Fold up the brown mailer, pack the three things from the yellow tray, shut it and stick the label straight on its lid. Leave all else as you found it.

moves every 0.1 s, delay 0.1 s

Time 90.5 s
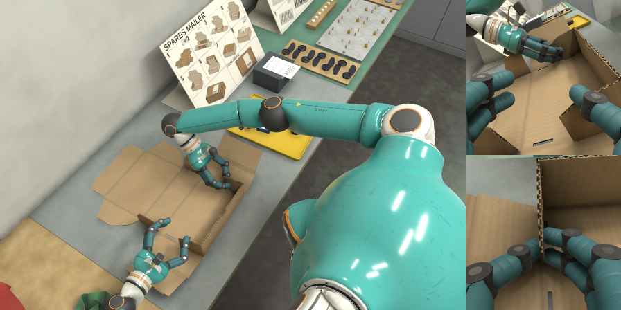C552 R491767428562569462448500415000t500492644i512506645m488506647e525704438 L460751377545515588576546454052t500533645i512465646m488464647e473727264

R500505501t500511495i500492497m500490495 Lt500506501
R500504501t500499500i500499500m500501500 Lt500507501
R500502501t500498500i500501500m500502500
R500501501t500498500i500503500m500503500 Lt500508501
R500498500t500497500i500504500m500504500
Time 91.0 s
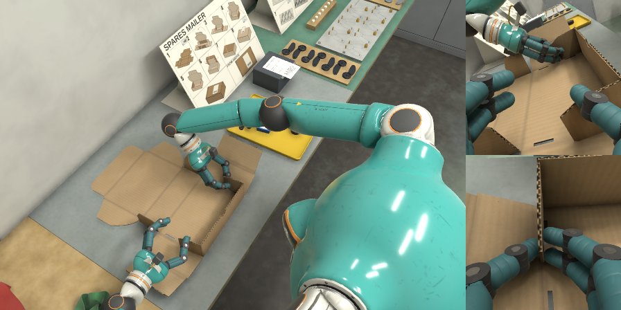C552 R491767428562569462448500415001t500489645i512507646m488508647e525704439 L460751377545515588576545454053t500534645i512465646m488464647e473727264

R500494500t500491500i500509500m500511500 Lt500508501
R496485503t500491501i500509501
R489474507t500494501i500507501e491480495 Lt500508501
R483468510502499503500i500504501e487472493
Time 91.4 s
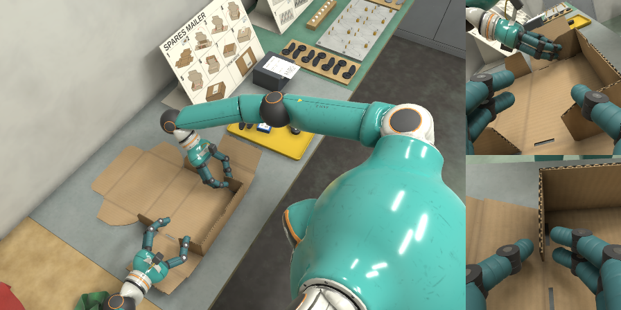C552 R490762429561570463448500415018t500481645i512516646m488517647e526702441 L460750377545515588576546454053t500535646i512465646m488464647e473727264

R479468512504499507500
R478474514506500511500
R479483514507500513500i500501500 Lt500508500
R479487513508499514500
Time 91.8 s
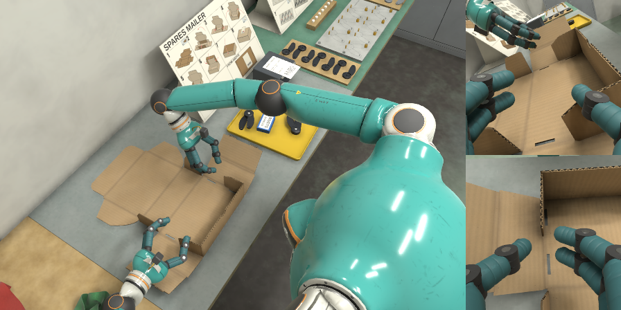C552 R481750434553579468449500414022t500480646i512518647m488519647e523691440 L459750377544515588576546454054t500536646i512465646m488464647e473727264

R479489512509499514500
R480491512509499514500
R482495511508499515500
R486507509507500514500
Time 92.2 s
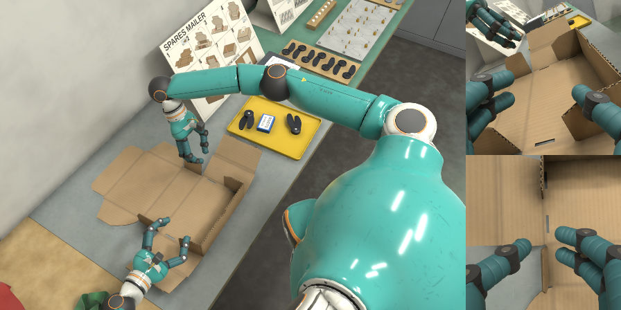C552 R472745439535591480450501413022t500480646i512519647m488519647e525683445 L459750377544515588576546454054t500536645i512465646m488464647e473727264

R490523506507500512500e511500514
R495530503505500508500
R498526501
R499517501
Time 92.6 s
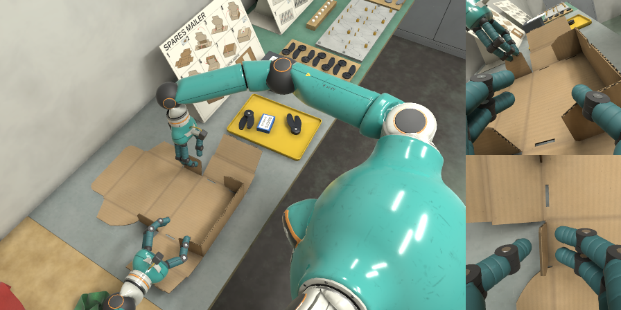C552 R469754442521597488450501413022t500480646i512519647m488519647e529683451 L459750378544515588576546454054t500536645i512465646m488464647e473727264

hold
hold
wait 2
R500501499 Lt500509501
hold
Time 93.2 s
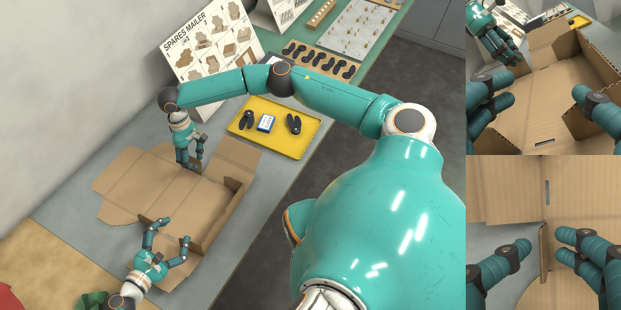C552 R469757442521597488450500413022t500480646i512519647m488519647e529685451 L459750378544515588576546454054t500536645i512465646m488464647e473727264

hold
Rt500502500i500499500m500498500
Rt500506500i500495500m500494500
hold
Rt500506500i500495500m500493500
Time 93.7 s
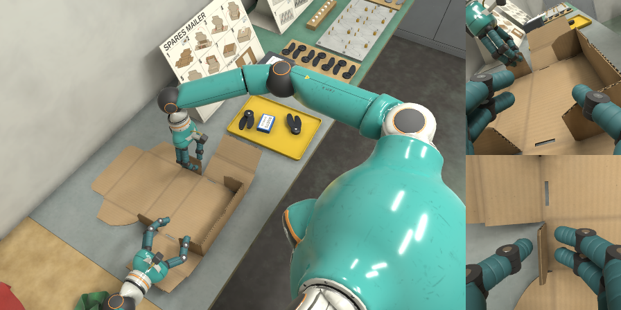C552 R469757442521597488450500413018t500482646i512518647m488517647e529685451 L459750378544515588576546454054t500536646i512465646m488464647e473727264

Rt500506500i500495500m500493500
Rt500506500i500495500m500493500
Rt500506500i500495500m500493499
Rt500505500i500495500 Lt500508500
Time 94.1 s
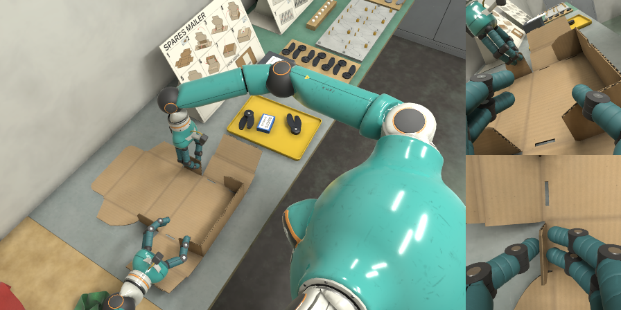C552 R469757442521597488450500413004t500490646i512511647m488509647e529685451 L459750378544515588576546454054t500536646i512465646m488464647e473727264

Rt500500499i500495500m500498499
Rt500507497i500496498m500493497
Rt500517492i500490495m500486494
Rt500525486i500484491m500480490
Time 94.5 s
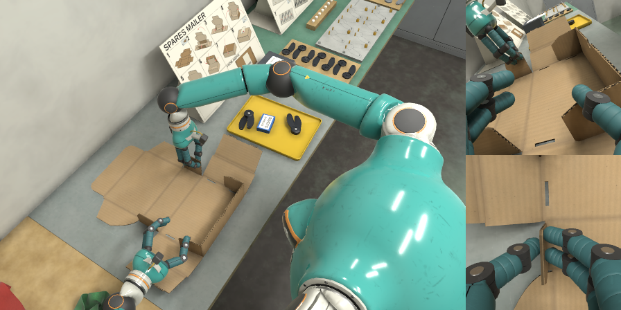C552 R469757442521597488450500413000t500491646i512508647m488508647e529685451 L459750378544515588576546454054t500536645i512465646m488464647e473727264

Rt500526485i500482491m500478489
R500501500502500504500t500525485
R502502499506500511500i500482491
R505502498509500515500
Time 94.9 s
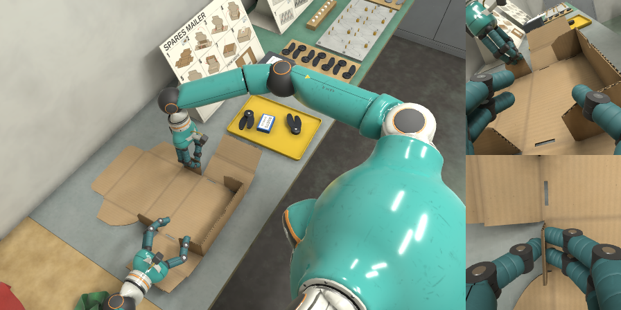C552 R469757442519598489450500413000t500493645i512507646m488507647e530685452 L459750378544515588576546454054t500536645i512465646m488464647e473727264

R508503497509500516500e525485525
R510503495509500516500
R511504494509500516500 Lt500508501
R512506493509500516500
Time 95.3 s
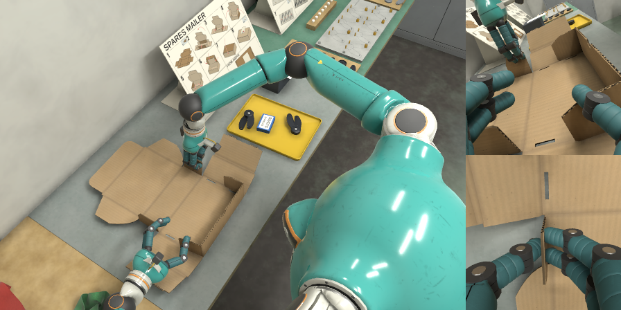C552 R471757441495600503450500413000t500493645i512507645m488507648e541678463 L459750378544515588576546454054t500536645i512465646m488464647e473727264

R514506493509500516500
R515507492508500514500
R515508492508500513500
R514509492506500509500 L500506500500500502500
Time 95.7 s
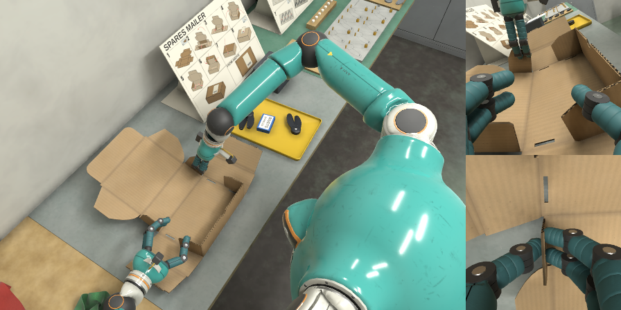C552 R475757438472595516450500413000t500493645i512507646m488507647e548676469 L460750377544515588576546454054t500536645i512465646m488464647e473727264

R514510492503500505500
R514512493
R515514494
R515516494
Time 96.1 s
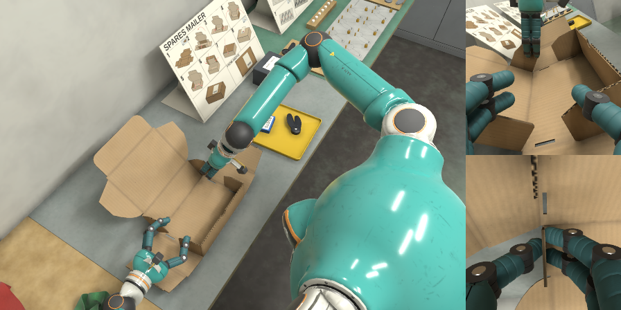C552 R480759435462590521450499413000t500493645i512507646m488507647e551677470 L460750378545515588576546454054t500536645i512465646m488464647e473727264

R514517494e499507500
R512518495e498507499
R510518496
R509517497 L502507500498499498500
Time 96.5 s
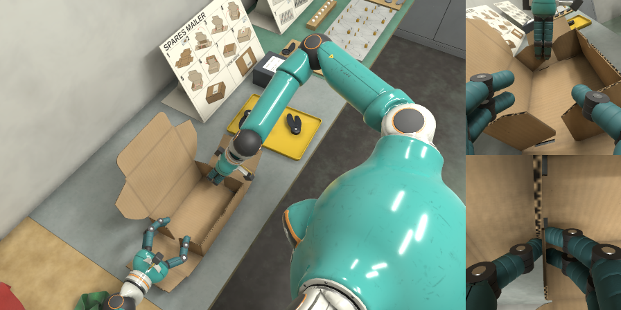C552 R484763432462590521450499413000t500493645i512508647m488507647e551680471 L460750378545515588576546454054t500536645i512465646m488464647e473727264

R508516498 L504509500494498492500
R506513499 L504510500492498489500
L503511500491499488500e501504503
L502511500492500488500
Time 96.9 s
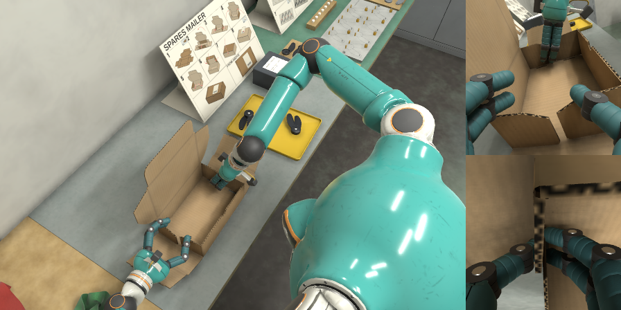C552 R486767431462590521450499413000t500493645i512508647m488507647e551683470 L460752378544516588582534453052t500534645i512465646m488464647e473727264

L502511500494501490500t500511501
L502510499495501494500
L502509499497500497500
L503509498498500499500t500512500
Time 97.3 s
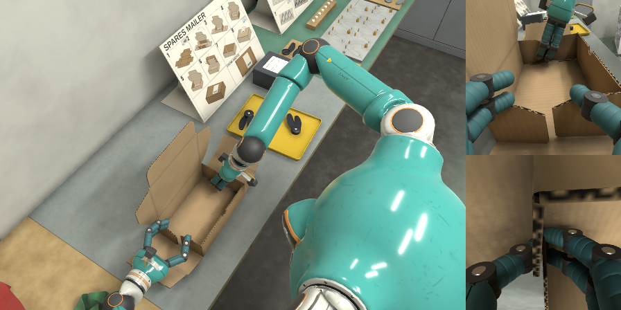C552 R486768431462590521450499413000t500493645i512508647m488507647e551683470 L460753378547516587585517451052t500534645i512465646m488464647e472728266

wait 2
Lt500512501
Rt500523487m500480490 Lm500501500
Rt500511495i500491496m500490496
R503504500t500499500i500501500m500500501
R503503501t500498500i500502500m500501500
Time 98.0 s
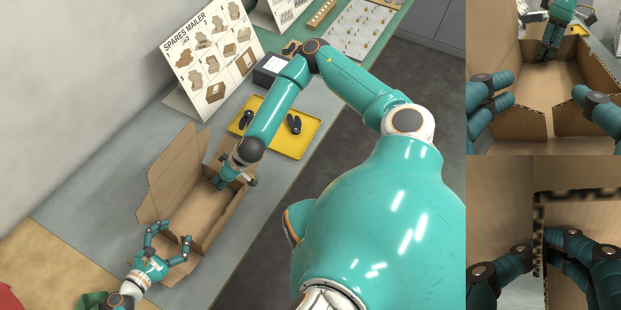C552 R486768431462590521450499413000t500493646i512508647m488507647e551683470 L459753378547516587586515451054t500536645i512465646m488465647e472728266

R502501501t500498500i500503500m500502500
R501498501t500497500i500504500m500503499
R500495501t500491500i500509500m500508499
R500482501t500488500i500509500m500510500
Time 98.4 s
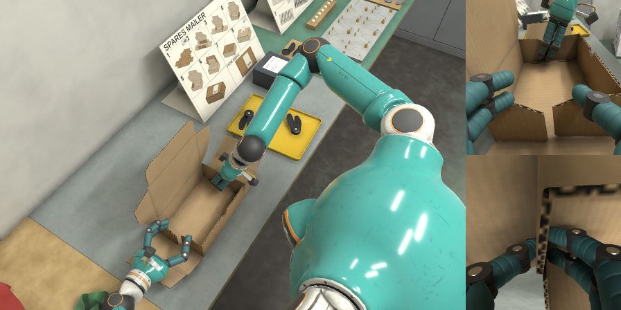C552 R487767431463591521450500413005t500489646i512512647m488511647e551682471 L460753379547516587586515451054t500536645i512465646m488464647e472728266

R500464501t500492500i500506500m500508500
R504457506496499496500m500504500 Lm500502500
R512462515489499492500
R517472522484498489500 Lt500510501
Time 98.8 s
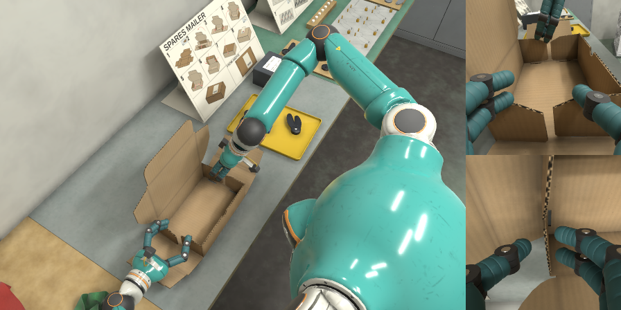C552 R489752433466593517451498413022t500480646i512519647m488519647e555674472 L459753378546516587586515451055t500536645i512465646m488464647e472728266

R519480525482498487500 Lm500503500
R521486527480498488500 Lt500509501
R522490530478498491500 Lt500509500
R522495533478498497500e541504509
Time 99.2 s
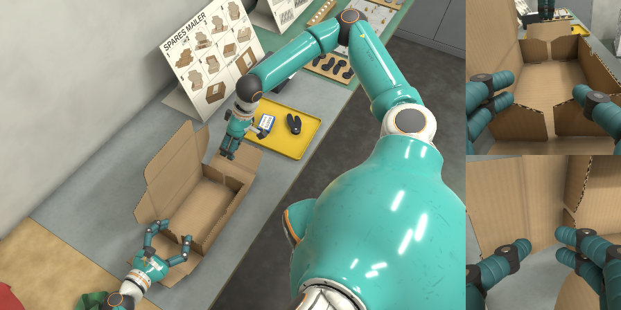C552 R498744443482598489451482415022t500480646i512519647m488519647e571667478 L459753378546516587586515451055t500537646i512465646m488464647e472728266

R522501534478498504500e544508507
R521505534479499509500e544513505 Lt500509500m500504499
R520508534479500511500e538516503
R516517528479500512500
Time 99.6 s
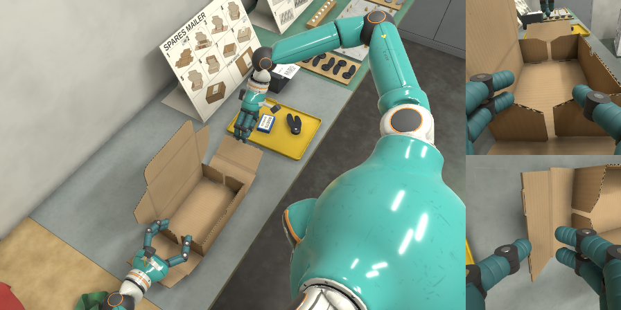C552 R507744457476588459456452424022t500480646i512519647m488519647e590670481 L460753378546516587586515451055t500536645i512465646m488464647e472727266

R511529519480500512500 Lt500508501
R506533510483500510500
R502531504487500508500
R500521501492500506500 Lm500503500
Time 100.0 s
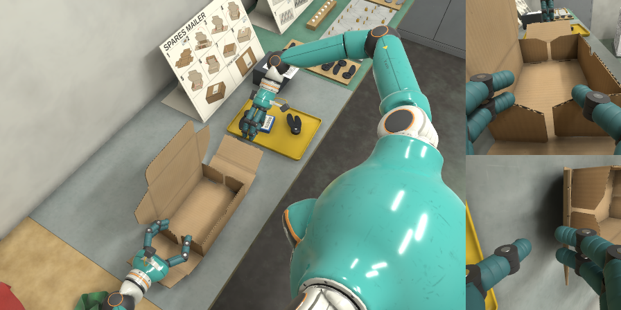C552 R511755464464569437465427441022t500480646i512519647m488519647e597682482 L460753379547516587586515451054t500536645i512465646m488465646e472728266

hold
hold
hold
R500502499i500501500
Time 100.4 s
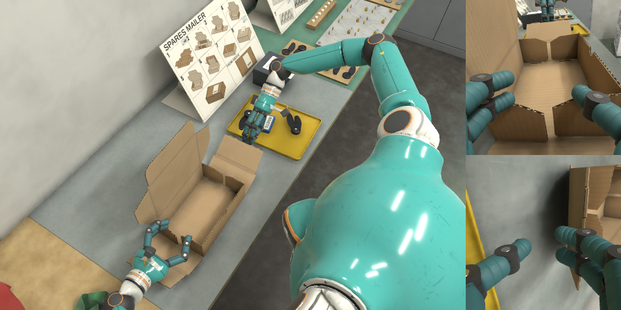C552 R511758464461564434468423444022t500480646i512519647m488519647e597688482 L460753378547516587586515451054t500536645i512465646m488465646e472728266

R499506494498500500500t500491500i500509500m500509500 Lm500503500
R497509488496500501500t500490500i500510500e501516498
R493503484494500503500e503520498
R490494481492500505500e503519498 Lt500508501
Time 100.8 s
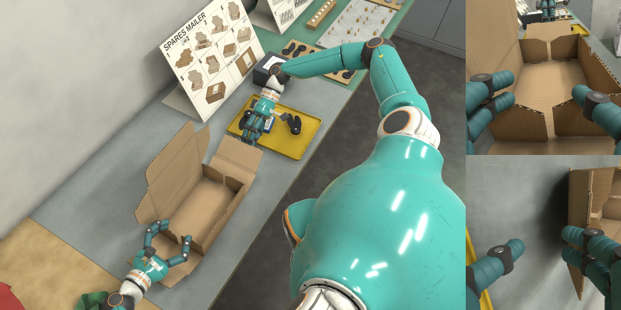C552 R510761461460561431469421447038t500472646i512527647m488526647e597691481 L460753378547516587586515451054t500536645i512465646m488465647e472727266

R488489480491500505500m500502500e502517497
R487487480491500505500e501518496
R486488478491500506500e501521495
R485489474490500506500e500526493
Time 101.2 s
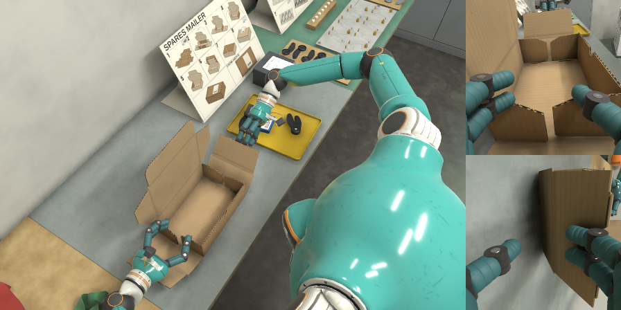C552 R505755452456549424476413458042t500470646i512529647m488529647e598698480 L460753378547516587586515451054t500536645i512465646m488465647e472728266

R482491470489501506500e498531491
R481495467489501506500e495536488
R479502464490500506500e491542483
R479505465492500505500e488536484
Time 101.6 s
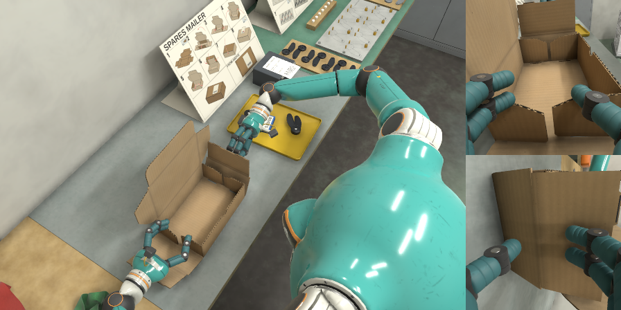C552 R497752439452532418484405473042t500470646i512529647m488529647e597711476 L460753378547516587586515451053t500535645i512465646m488465647e472728266

R486505476501500499500
R493501488511500493500
R496498495517500491500
R497501495518500490500
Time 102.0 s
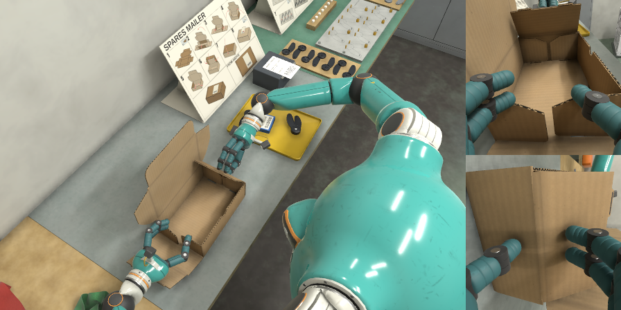C552 R492753430454539420480408467042t500470646i512529647m488529646e592717474 L460753378547516587586515451053t500535645i512465646m488465647e472728266

R497502494518500489500
R497503494517500489500
R497504494517500489500
R497505494518499489500 Lm500502500
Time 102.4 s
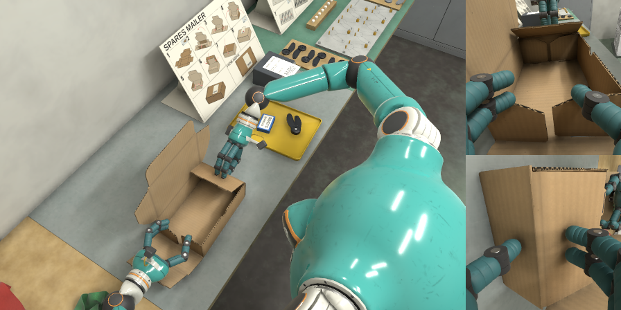C552 R491754428461564434467423445042t500470646i512529647m488529646e587704478 L460753378547516587586515451053t500535645i512465646m488465647e472728266

R497506495518499489500e474475502
R498506495518500490500
R498506495518500490500
R498507496517500489500
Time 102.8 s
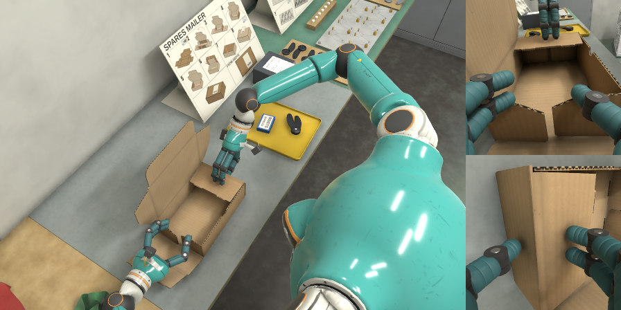C552 R490757427472584453458445428042t500470646i512529647m488529647e577694479 L460753378547516587586515451053t500535645i512465646m488465647e472728266

R497507496517500489500i500499500m500499500
R497506497517500490500
R498503498511500494500 Lt500509500
hold
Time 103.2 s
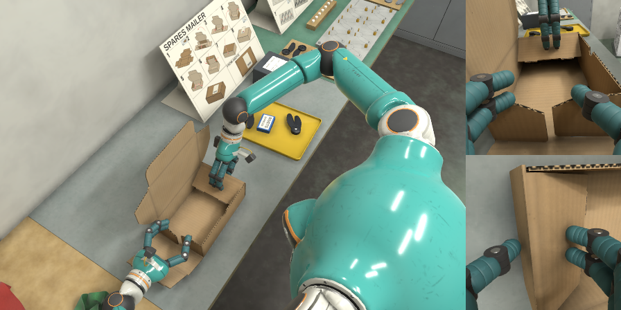C552 R490759426485596474452470418042t500470646i512529647m488529646e564690476 L460753378547516587586515451053t500535645i512465646m488465647e472728266

hold
Lm500502500
hold
R500502501501500499500t500505500
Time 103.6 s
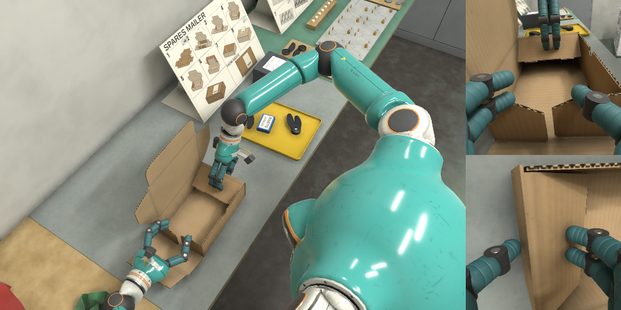C552 R490759426486596476451472417042t500470646i512529647m488529646e562689475 L460753378547516587586515451053t500535645i512465646m488465647e472728266

R500506500507499496500i500500501m500500501
R500510499513499492500t500506500i500500501m500501500
R499513499516500490500t500506500i500499500m500500499
R500514500516500490500t500506500i500499500m500499500 Lt500510501
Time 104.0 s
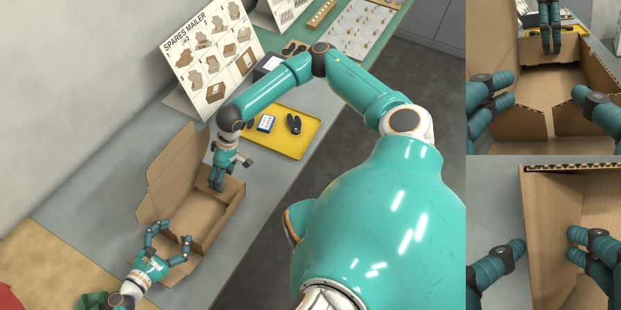C552 R490762426493599488450486414037t500475646i512530647m488530647e556688473 L460753378547516587586515451053t500535645i512465646m488465647e472728266

R501513501516500490500t500505498i500494498m500494499e470497481
R501512501515500491500e473497481
R501510502511500493500t500503499i500492499m500493499
R501509502507500496500t500503500i500495500
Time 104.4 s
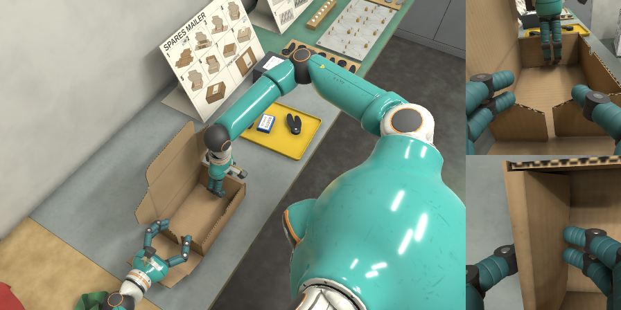C552 R490766427506599510450512414028t500481644i512526645m488525646e544687465 L459753378546516587586515451053t500536645i512465646m488465647e472728266

R502505503501500500500t500503499m500497500 Lt500509501
R503505505495500503500i500497500
R503504506491500504500t500504499m500497500 Lm500501499
R503503506490500505500t500504499i500495500m500496500
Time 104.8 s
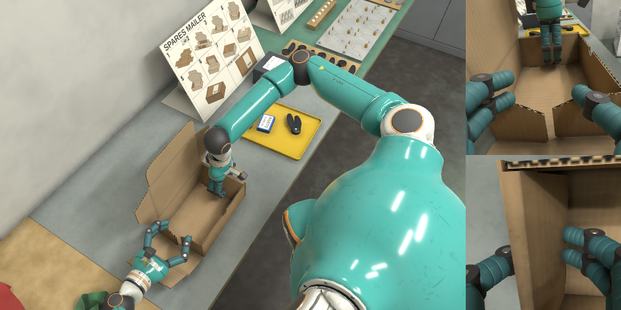C552 R490767427504600509450510414026t500482644i512525646m488525646e543688465 L460753378546516587586515451053t500536645i512465646m488465647e472728266

R503503506490500505500i500493499m500494499
R503502506490500505500t500503499i500491498m500492498
R503501506490501506500t500503499m500491498
R503501505490501506500t500505499i500488497m500489498 Lt500509501m500501500
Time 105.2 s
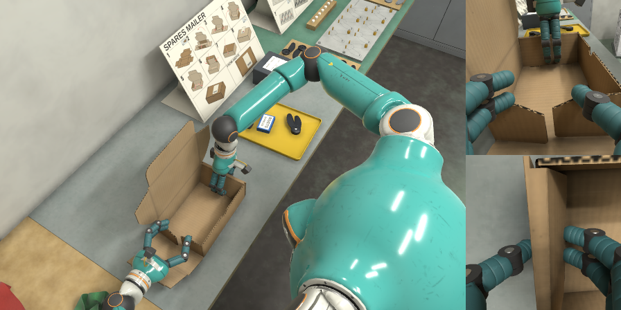C552 R491768428497600494450493414024t500485643i512526646m488526646e552689470 L460753378547516587586515451054t500536645i512465646m488465646e472728266

R502500505490500506500t500505499i500487497m500488497
R501500504489500506500t500507498m500488497 Lm500501501
R501500504489500506500i500487496m500487496 Lt500507501
R501500503491500505500t500508497i500487496
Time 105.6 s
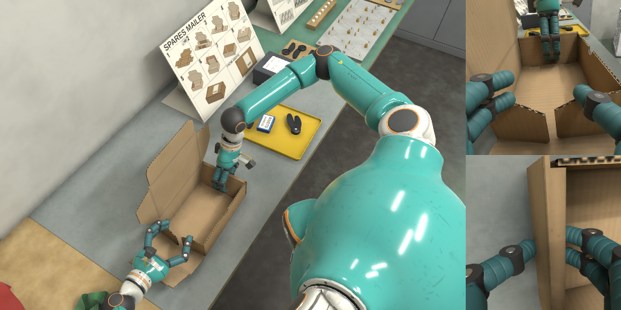C552 R492768429488597479451476416021t500486643i512524647m488524646e561692474 L460753378547516587586515451055t500537646i512465646m488465646e472728266

R500501502499500501500i500486496m500486496
R499501500507500496500t500509497i500485495 Lt500506500
R499503499511500493500m500485495
R499505500513500492500t500510496i500485495e474492489 Lt500505500m500500501
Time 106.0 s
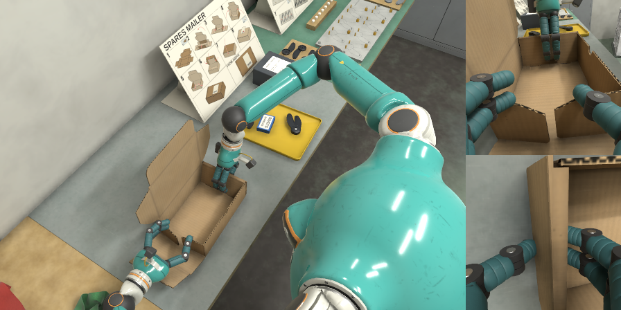C552 R491768428490598481451479416020t500486644i512523646m488523646e562692475 L460753378547516587586516451055t500537646i512465646m488465647e472728266

R499507500514500492500t500512495i500485495 Lm500500501
R500510501513500493500t500514494m500486496 Lm500500499
R501513502508500495500 Lm500501499
R501514503504501496500t500518492
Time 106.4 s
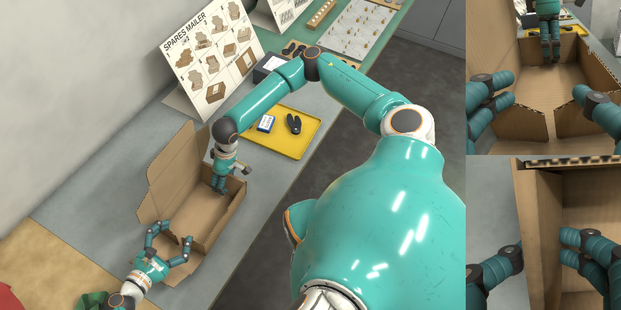C552 R491768428498600499450498413020t500484644i512520644m488520644e551689470 L460753378547516587586516451054t500536645i512465646m488465647e472728266

R502514504 Lt500505501
R502514504502500498500t500520491i500486497m500487497
hold
Rt500521490i500485497m500485497 Lt500506500
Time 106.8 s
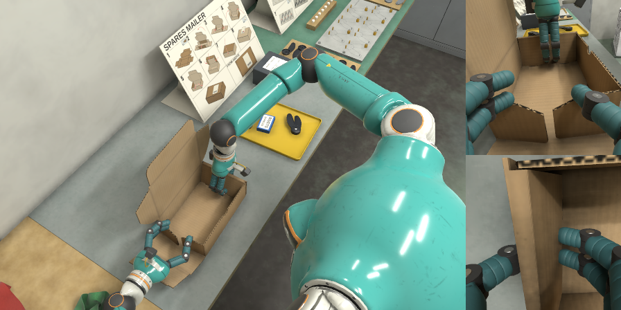C552 R491768428500600501450501413020t500483644i512520644m488520644e549689469 L460753378547516587586515451054t500536646i512465646m488464647e472728266

Rt500522489i500484496m500485496
R501510503500500499500
R501506503499500500500 Lm500502500
R501503503495501502500
R501502504492501504500
